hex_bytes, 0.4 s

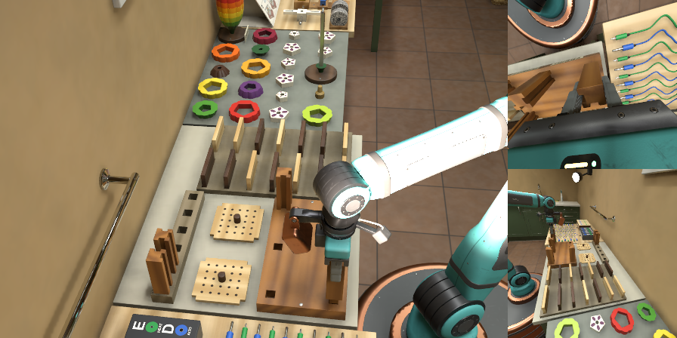R 125 982 790, 0 100 0, -15 0 -99, 36. Camera 1928, -3 66 75, 100 5 0

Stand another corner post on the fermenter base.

7FE7F98E27E97F5802C47
